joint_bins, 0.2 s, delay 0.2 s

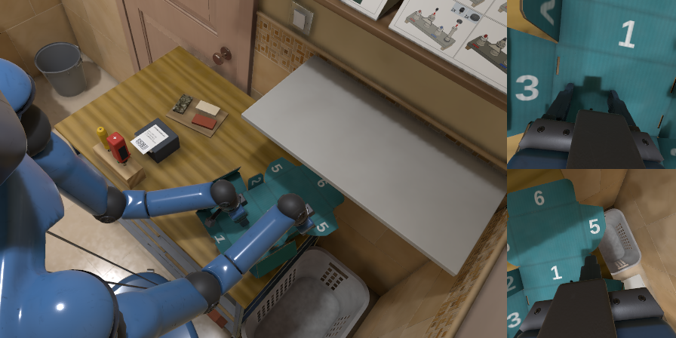R joints -15 28 71 -5 -76 13, 668 -75 101, 39 1 -92, 5 -100 0, 0. L joints -20 7 87 -6 -79 23, 520 82 18, 28 1 -96, 5 -100 0, 66. Torso joints 775. Base. Camera 212 -401 1241, 31 43 -85, 87 -49 7

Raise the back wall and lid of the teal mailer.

128 123 129 127 133 129 1 128 129 127 128 128 128 178 128 128 128 128
